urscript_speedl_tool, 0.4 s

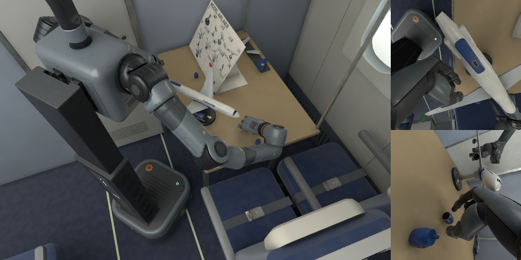R 187 1056 700, 11 81 57, -90 -16 41, 22, tips 17 19 124, 26 73 125, 6 43 74, -13 40 66. L -138 961 785, 81 17 -56, 17 -98 -4, 17, tips 16 -31 123, 25 -64 125, 6 -63 124, -13 -40 67. Base. Camera 1939, -5 84 55, 100 6 0

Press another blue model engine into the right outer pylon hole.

speedl(in_tool([0.017, -0.004, 0.014, -0.01, 0.01, -0.02]), a=5) # right
rq_move(226) # right
set_thumb([0.000, 0.018, 0.000]) # right
set_index([-0.001, -0.021, 0.000]) # right
set_middle([0.000, 0.000, 0.000]) # right
set_ring([0.000, 0.000, 0.000]) # right
speedl(in_tool([0.000, 0.000, 0.000, 0.00, 0.00, 0.00]), a=5) # left
rq_move(210) # left
set_thumb([0.000, 0.000, 0.000]) # left
set_index([0.000, 0.000, 0.000]) # left
set_middle([0.000, 0.000, 0.000]) # left
set_ring([0.000, 0.000, 0.000]) # left
set_base([0.000, 0.000, 0.000])
